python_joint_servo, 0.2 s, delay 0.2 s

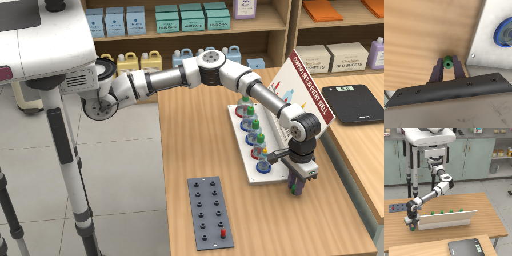R joints 0 100 99 74 78 84 100, 735 -370 20, 0 -1 -100, -13 99 -1, 23. Torso joints 533. Base. Camera 163 -1193 991, 24 76 -61, 95 -31 -2
arm.servo_j([0.001, 1.745, 1.721, 1.290, 1.355, 1.467, 1.740])
arm.gripper.move(0.023)
torso.move(0.533)
base.move(0.000, 0.000, 0.000)

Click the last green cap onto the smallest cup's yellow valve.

arm.servo_j([0.000, 1.754, 1.714, 1.289, 1.349, 1.476, 1.741])
arm.gripper.move(0.000)
